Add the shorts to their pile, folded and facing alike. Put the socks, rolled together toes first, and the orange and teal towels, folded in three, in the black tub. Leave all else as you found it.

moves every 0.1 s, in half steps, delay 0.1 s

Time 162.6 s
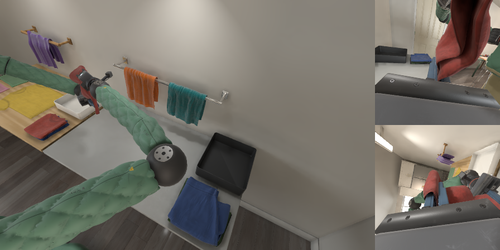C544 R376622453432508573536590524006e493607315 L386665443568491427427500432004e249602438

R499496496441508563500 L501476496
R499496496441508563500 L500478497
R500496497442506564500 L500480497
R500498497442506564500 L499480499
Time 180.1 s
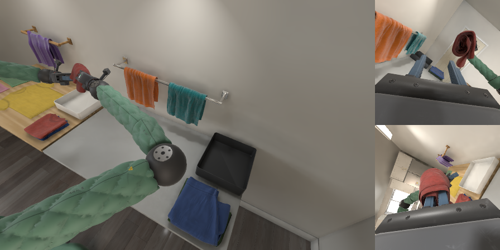C544 R376622454431508572553574542006e493606315 L356643476598486483479456413058e203602423

L501490504474476511500e483520494
L503490503473476512500e486514494
L503490503473478512505
L503490503473478512500
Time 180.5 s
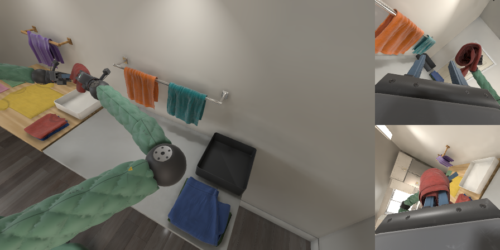C544 R376622453431508572553574542006e493607314 L356642477600491500495441419058e196605419

L500488503473478512503
L501490501474478514500
L501492501474480514503
L501490501473480515500
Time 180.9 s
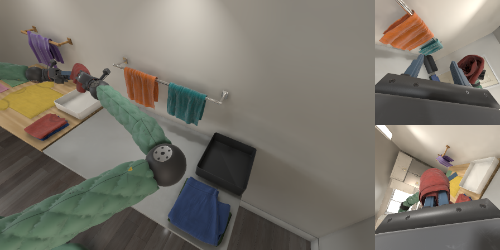C544 R376622453431508572553574542006e493607315 L357641479598504518515426435069e192604417

L503490500473480515503
L503490497473480515500
L501492496471480516503
L501492496473480518500
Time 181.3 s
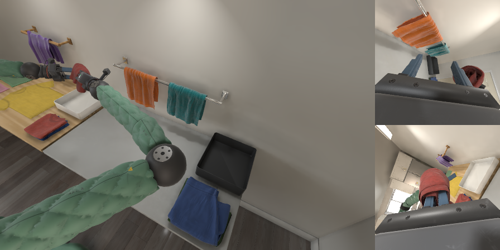C544 R376622453431508572553574542006e493607315 L357639479594519529531417454075e189606415

L501492496474482516500e521494513
L503490494474482516500e527472513
L504486493476482518506
L503490492473482521500
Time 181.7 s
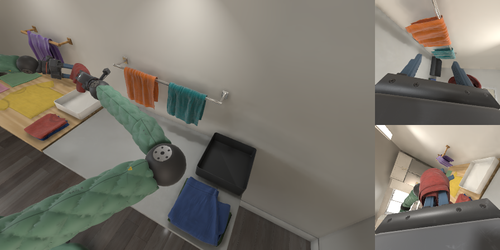C544 R376622454431508572553574542006e493607315 L356638480586536536546415475081e190607416

R501496496 L503490494474482519500
L501490496474482519500
L500492497476482521505
L500490494474482522500e548458518
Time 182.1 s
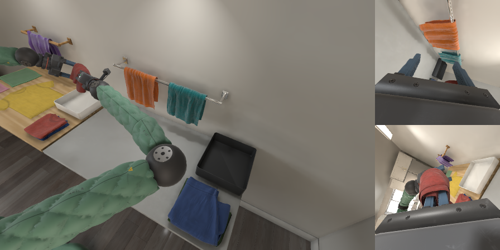C544 R376622453431508572553574542006e493607315 L356637479575554538559419498086e194600418

L500490492474482522503e551456518
L502488490476482521500
L500490492477482522503
L500492492477484522500
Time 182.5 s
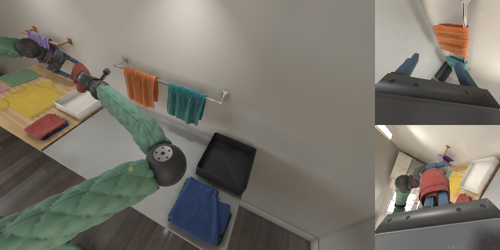C544 R376622453431508572553574542006e493607315 L356635478561571535569431520092e201592419

L500490492475484524500
L500490492474484522500
L500490489474484522505
L499490490477484522500e562468515
